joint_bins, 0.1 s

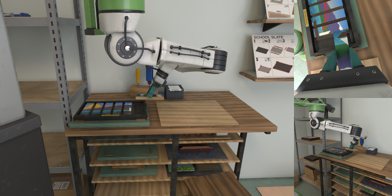R joints 41 80 -103 93 -71 68 -76, 746 161 960, -26 43 -87, 85 52 0, 41. Torso joints 471. Base. Camera -200 -433 1335, 79 51 -34, 54 -84 0

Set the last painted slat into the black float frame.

121 128 128 123 130 139 108 83 128 128 128 128
